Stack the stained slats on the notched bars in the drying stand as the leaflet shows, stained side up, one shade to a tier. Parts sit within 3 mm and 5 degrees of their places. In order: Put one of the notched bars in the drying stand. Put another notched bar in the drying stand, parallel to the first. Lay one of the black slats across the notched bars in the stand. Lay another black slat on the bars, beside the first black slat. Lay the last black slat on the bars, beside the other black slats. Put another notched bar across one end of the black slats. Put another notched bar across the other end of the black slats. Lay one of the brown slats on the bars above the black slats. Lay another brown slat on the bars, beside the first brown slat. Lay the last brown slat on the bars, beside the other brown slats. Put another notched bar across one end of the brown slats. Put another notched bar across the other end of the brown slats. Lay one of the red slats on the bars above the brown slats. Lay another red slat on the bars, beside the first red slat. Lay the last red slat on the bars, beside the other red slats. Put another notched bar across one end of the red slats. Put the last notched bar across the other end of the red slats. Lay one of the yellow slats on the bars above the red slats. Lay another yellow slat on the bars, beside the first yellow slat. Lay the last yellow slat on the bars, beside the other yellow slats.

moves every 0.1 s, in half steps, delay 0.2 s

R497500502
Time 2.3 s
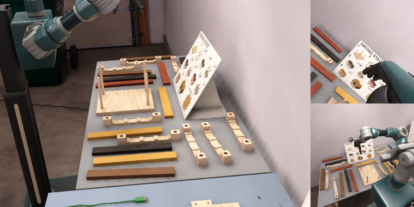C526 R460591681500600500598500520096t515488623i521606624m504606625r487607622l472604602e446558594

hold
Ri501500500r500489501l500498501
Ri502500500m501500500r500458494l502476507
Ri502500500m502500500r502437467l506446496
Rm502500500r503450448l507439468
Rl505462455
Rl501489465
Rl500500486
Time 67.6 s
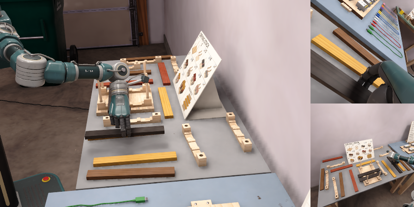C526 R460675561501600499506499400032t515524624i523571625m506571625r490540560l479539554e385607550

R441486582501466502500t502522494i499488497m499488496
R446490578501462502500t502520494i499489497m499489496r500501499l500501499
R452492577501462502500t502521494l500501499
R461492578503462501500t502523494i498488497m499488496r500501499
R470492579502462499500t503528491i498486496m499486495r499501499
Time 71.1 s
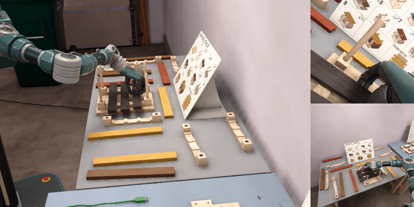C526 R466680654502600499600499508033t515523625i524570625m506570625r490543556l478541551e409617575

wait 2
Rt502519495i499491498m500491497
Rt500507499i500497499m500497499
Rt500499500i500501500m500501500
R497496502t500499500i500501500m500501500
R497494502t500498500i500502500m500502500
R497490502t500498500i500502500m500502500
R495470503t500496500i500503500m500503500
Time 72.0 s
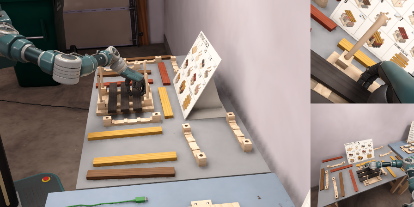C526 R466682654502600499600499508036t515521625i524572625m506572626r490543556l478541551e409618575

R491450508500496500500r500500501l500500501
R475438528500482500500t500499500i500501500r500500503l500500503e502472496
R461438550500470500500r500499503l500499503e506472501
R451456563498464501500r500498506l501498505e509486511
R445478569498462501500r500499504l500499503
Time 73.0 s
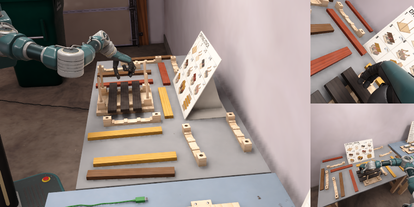C526 R450666674501600499588499547042t515518625i524575625m506575626r490541563l478540557e412613580

R458510568500462500500r500499501e516506535
R463510567503464501500r500499501l500499501e515504538
R467510570503464501500
R471510572501464502500
R472510574500464500500
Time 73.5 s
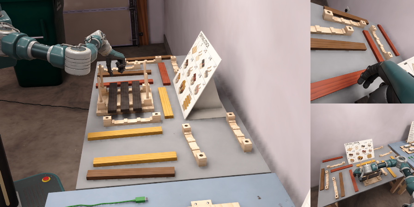C526 R438669693501600500567500574042t515518625i524575625m506575626r490540566l479539559e417615591

R477510575502464499500
R480508575503462501500
R484510578501462502500
R489510581500464500500e509500576
R493510584502464499500
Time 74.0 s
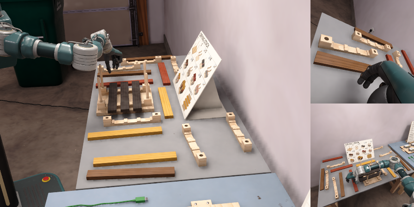C526 R432672713500600501538499593042t515518625i524575625m506575626r490540566l479539559e421618606

R494508585502464499500
R494512590502464499500
R496512593502464499500
R497512590502468499500
R496512582502474499500
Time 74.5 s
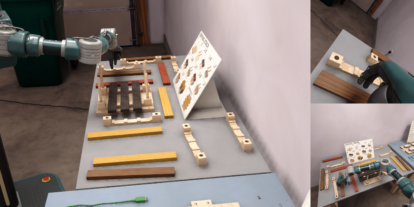C526 R430675736499600501504499600042t515518625i524575625m506575626r490540566l479539559e421620630

R494514557502484499500
R498514533
R499510513
hold
R497500499499500498500
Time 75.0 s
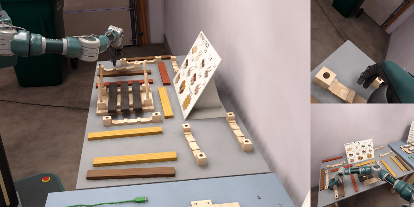C526 R430679754499600501484499599042t515518625i524575625m506575626r490540566l479539559e415624651

hold
hold
R498512501t500502500i500498500m500498500
R498524501t501506499m500497499
R496532501t500502500m500498500
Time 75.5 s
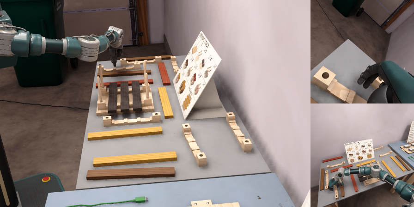C526 R430680754499600501484499599042t515518625i524575625m506575626r490540566l479539559e415624651

R496532501m500499500e493514507
R497530499e493510504
R497522499
R496512501
hold
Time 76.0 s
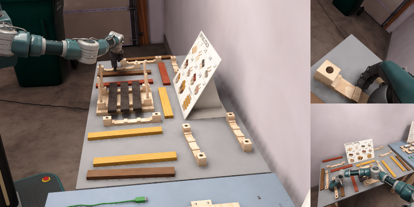C526 R430688754499600501484499599037t515521625i524573625m506573626r490540566l479539559e414628652

hold
Rt500504500i500497500m500497500
Rt500506500i500492500m500491500
Ri500490500m500494500
Rt500505500i500495500m500494500
Rt500502499i500500499m500498499
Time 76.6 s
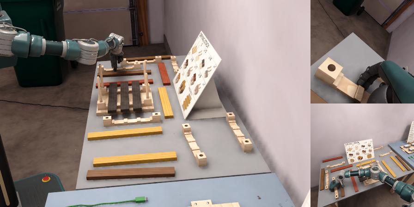C526 R430689754499600501484499599031t515524625i524570625m506569626r490540566l479539559e413629652

Rt501516496i499494498m500493497r500500499l500500499
Rt503529490i498487496m499487494r500500497l501500497
Rt504536485i497483494m499483492
R497494499i498483494r500500497l501501497
R498474497i498481494m500482492r500500497l501501497
R499448491
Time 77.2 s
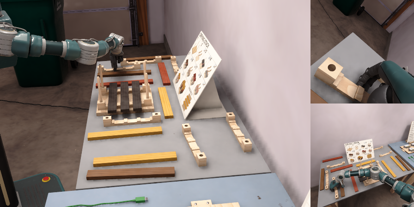C526 R430689754499600501484499599022t515528624i523565625m506565625r490540563l479539557e413629652

R502424475i497482494r500500497l500500498
R505414453500502500500t503532486i497483494r500500497l500500498
R508414435t503530488i497485495m498484493l500500498e529456428
R507422424t503528489m498485494r499501498l500501498e526458423
R507432416t503527490i498486495e519466416
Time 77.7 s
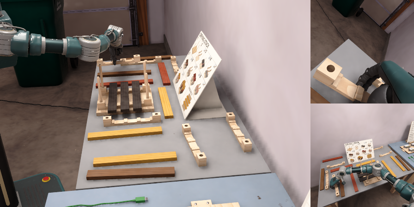C526 R431675749500600501485499599022t515528624i524565625m508565625r491540559l479540553e418622645

R510440412499502503500e512476413
R511446407r500501499l500501499e508476414
R511452404498502501500
R510454402
R510458402500502500500r500502499
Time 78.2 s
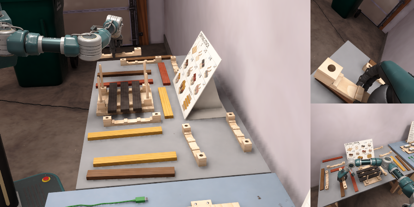C526 R434657726499600502486498599022t515528624i524565625m507565625r490541557l479541551e423613621

R512460401
R513462399498502501500
R511464400e476486420
R511466400e472482420
R513468399500502500500
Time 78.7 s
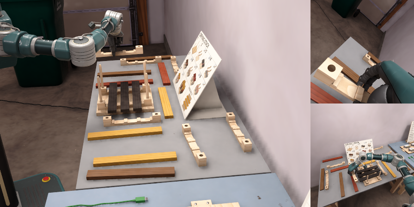C526 R438646699500600502488498599022t515528624i524565625m507565625r490543556l478542551e419609596

R511470397
R511470397498502501500
R511472397
R513476396
R513480396498502501500
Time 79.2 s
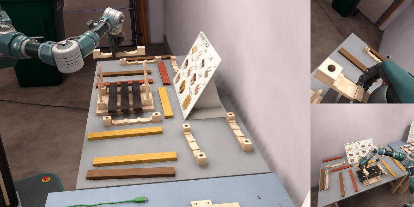C526 R442637671500600502490498599022t515528624i524565625m507565625r490543556l478542551e410606575

R513488396e454490444
R513496399499502498500
R510514410
R508530428
R503538457
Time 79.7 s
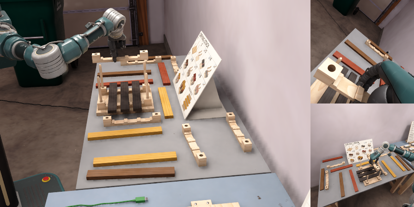C526 R446634642500600501491498600022t515528624i524565625m507565625r490543556l478542551e397604559

R499534484
R498520497
hold
hold
R497498502
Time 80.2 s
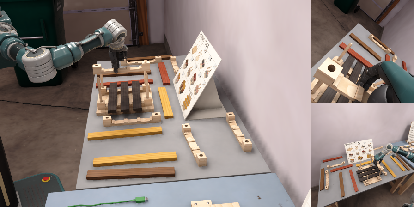C526 R447642631500600501491499600022t515528624i524565625m507565625r490543556l478542551e391605555

hold
hold
hold
R497498502
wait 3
R496502501500502500500
R496506501501504497500t504527490
R496508501
R496508501
